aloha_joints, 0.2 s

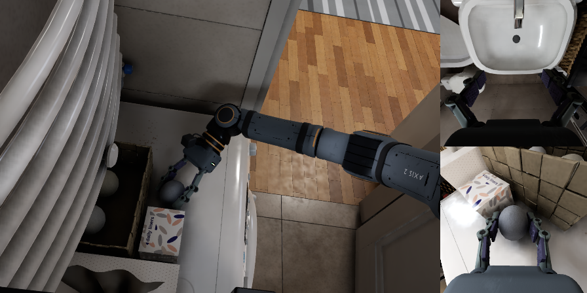R joints 4 43 58 110 -70 -86, 500 -390 881, 51 71 -50, 71 -67 -22, 53. L joints 39 56 59 43 -108 -27, 468 626 1076, 0 0 -100, 0 -100 0, 106. Torso joints 813. Camera 457 -30 1659, -7 -55 -83, -99 -8 14
[0.679, 0.983, 1.022, 0.749, -1.887, -0.475, 1.00, 0.073, 0.746, 1.010, 1.926, -1.214, -1.509, 0.50, 0.813]

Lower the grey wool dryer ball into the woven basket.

[0.677, 0.985, 1.024, 0.752, -1.888, -0.474, 1.00, 0.026, 0.800, 1.106, 1.953, -1.183, -1.440, 0.49, 0.813]
